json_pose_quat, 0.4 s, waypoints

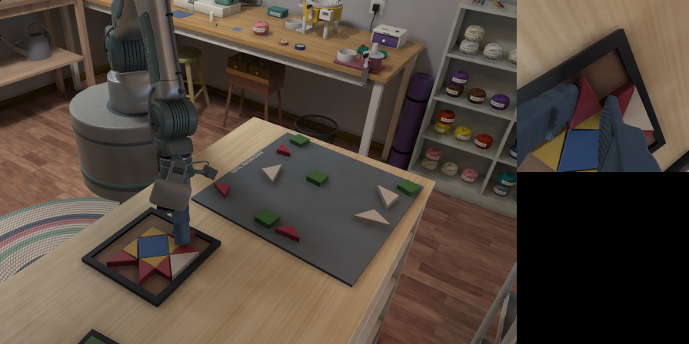R 462 -383 32, 23 -26 -94, 60 -72 35, 27. Base. Camera 874 -935 676, -34 75 -57, 89 45 6
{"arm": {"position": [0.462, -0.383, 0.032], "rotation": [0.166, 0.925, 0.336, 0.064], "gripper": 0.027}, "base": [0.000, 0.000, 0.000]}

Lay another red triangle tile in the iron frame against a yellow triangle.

{"arm": {"position": [0.462, -0.382, 0.043], "gripper": 0.043}}
